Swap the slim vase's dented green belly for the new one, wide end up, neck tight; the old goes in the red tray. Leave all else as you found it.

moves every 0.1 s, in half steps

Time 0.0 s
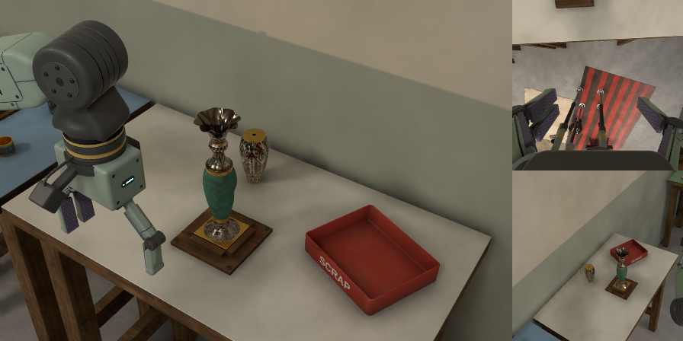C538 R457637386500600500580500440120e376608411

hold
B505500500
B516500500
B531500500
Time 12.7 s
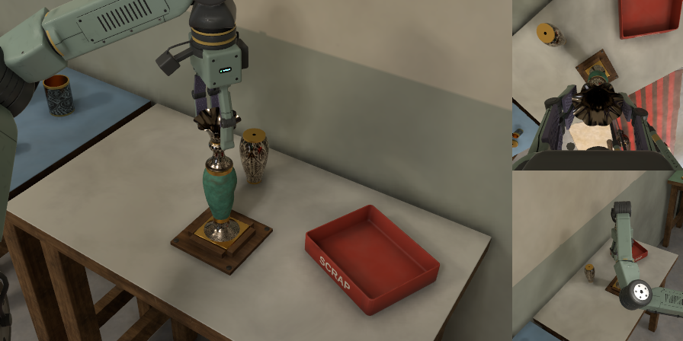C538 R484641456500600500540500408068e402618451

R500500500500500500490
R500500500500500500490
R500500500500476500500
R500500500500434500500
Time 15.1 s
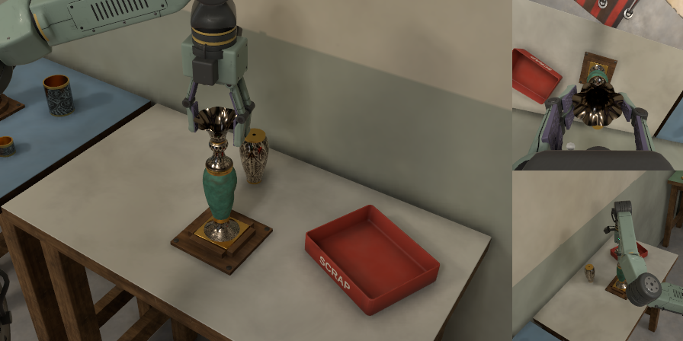C538 R484641456499600500403500523067e399607445

R501500502500392500500e498502501
R500500500500394500500e496498497
R500500500500392500500e496496497
R500500500502392499500e499504503
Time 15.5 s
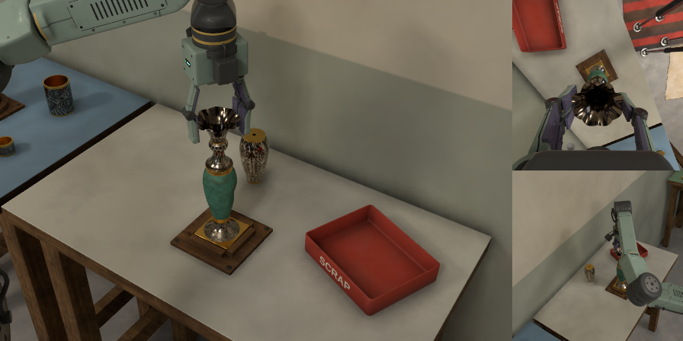C538 R484641456500600500416500446067e399607444

R501498502500394500500e499498498
R501498502500394500500
R500500500502418499500
R500500500502458499500
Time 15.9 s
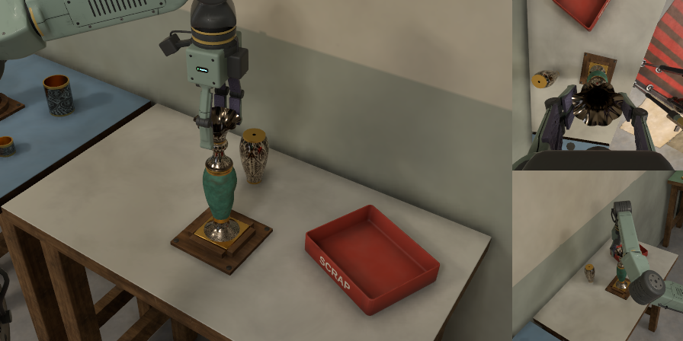C538 R484641456500600500466500406067e398604442

hold
hold
hold
R500500500502500499515
hold
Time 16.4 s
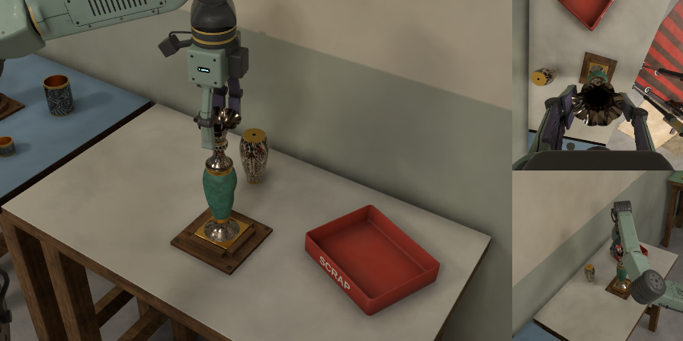C538 R484641456500600500468500405069e398603442

hold
hold
hold
hold
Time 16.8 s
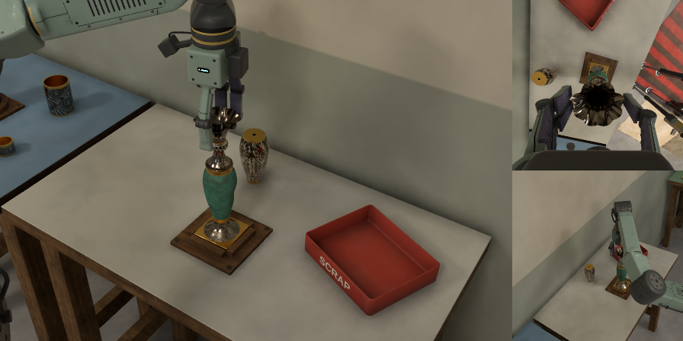C538 R484641456500600500468500405083e398603442

R500500500500524500500
R500500500500566500500
R500500500500596500500e511542528
R500500500501604502500
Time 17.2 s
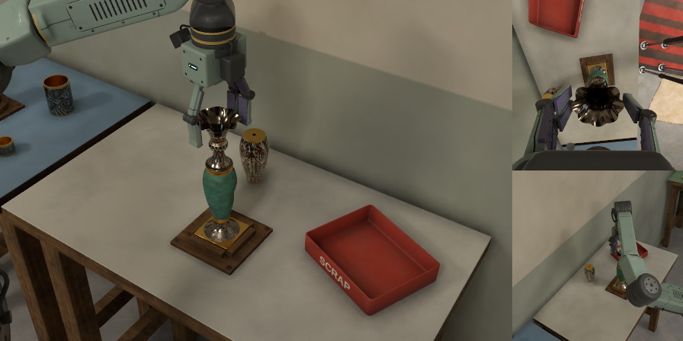C538 R484641456501600500426500433083e399608445

R500500500501606502500
R500500500500606500500
R500500500500604500500
R500502500500604500500e508512507
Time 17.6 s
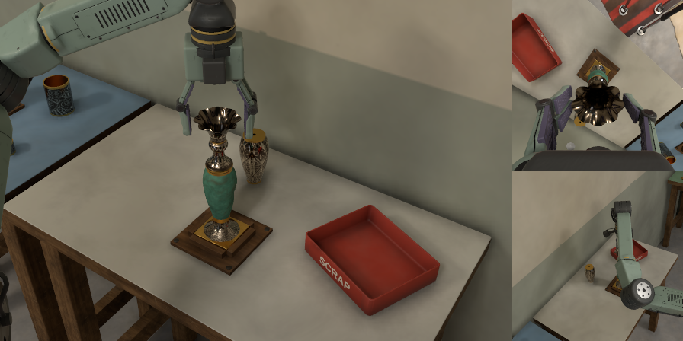C538 R484641456501600500400501506083e401616449

R500500500501606502500
R498500501501604502500e499496498
R500500500500606500500
R500500500500606500500e496496497
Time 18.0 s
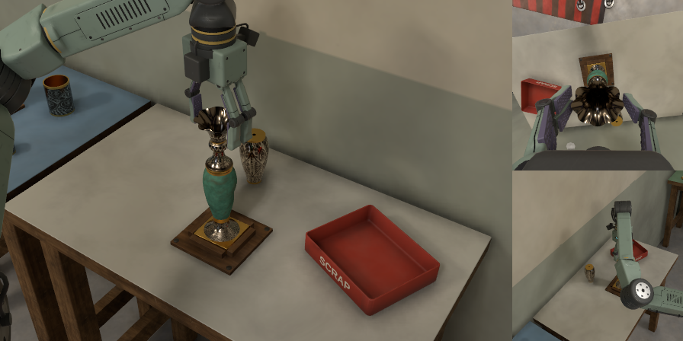C538 R484641456500600500433500574083e402616450

R500500500500608500500e500500500
R500500500500606500500e498494496
R500500500500604500500e501502502
R500500500500604500500e499496498
